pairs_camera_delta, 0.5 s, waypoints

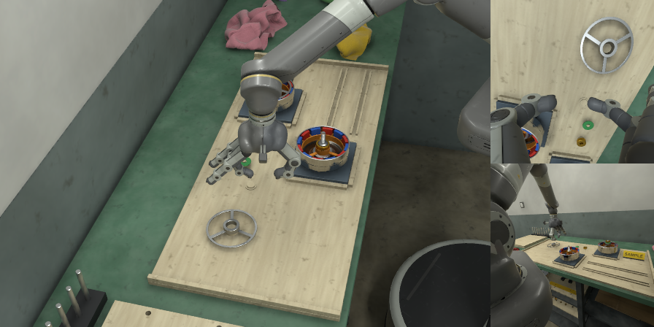R 45 30 1545, 4 74 67, -100 -1 7, 48, tips 0 -37 158, 30 125 157, 0 35 160, -30 125 157. Camera 1174, -6 -74 -67

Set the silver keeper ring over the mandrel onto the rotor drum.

position x=-78 y=+96 z=-19 rotation rx=-0.2 ry=-2.6 rz=-1.5 grip=+1 thumb thumb_x=+0 thumb_y=+0 thumb_z=+1 index index_x=+0 index_y=+0 index_z=+0 middle middle_x=+0 middle_y=+0 middle_z=+1 ring ring_x=+0 ring_y=-1 ring_z=+0
